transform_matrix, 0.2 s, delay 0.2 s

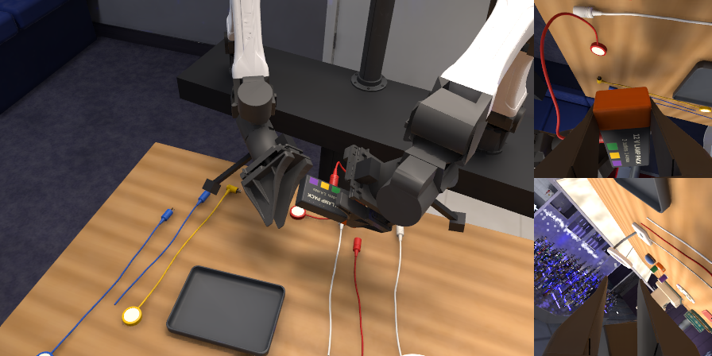R 498 23 910, 61 75 -24, -66 32 -68, 30. L 434 140 936, -3 -70 -71, 92 25 -29, 48. Camera 939 257 1506, -62 -34 -71, -48 88 -1
right matrix: 0.440 -0.657 0.612 0.498 -0.577 0.315 0.753 0.023 -0.688 -0.685 -0.241 0.910; gripper: 0.030
left matrix: -0.386 0.922 -0.033 0.434 0.667 0.254 -0.700 0.140 -0.637 -0.292 -0.714 0.936; gripper: 0.048

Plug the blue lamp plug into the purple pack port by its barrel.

right matrix: -0.003 -0.759 0.652 0.545 -0.652 0.495 0.574 -0.019 -0.758 -0.423 -0.496 0.875
left matrix: -0.386 0.922 -0.033 0.434 0.667 0.254 -0.700 0.141 -0.637 -0.292 -0.713 0.936; gripper: 0.038
